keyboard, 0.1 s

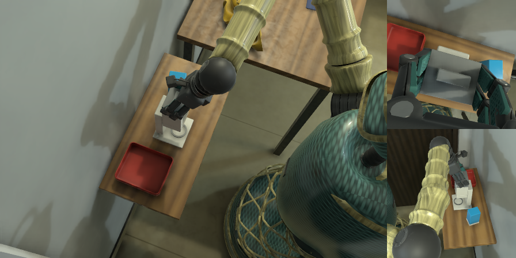R 1 986 500, -42 89 15, 36 1 93, 70. Camera 1193, 5 92 39, 100 -5 0

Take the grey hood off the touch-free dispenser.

> d1 r13 x15
